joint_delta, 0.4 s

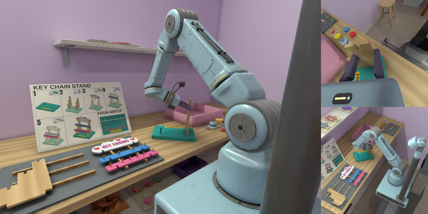R joints 6 44 -3 104 -78 102 -58, 444 -197 949, -64 -64 -43, -71 70 0, 37. Torso joints 508. Base. Camera -99 437 1151, 74 -62 -24, -64 -77 3

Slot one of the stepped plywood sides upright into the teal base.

R500499500500500501499510
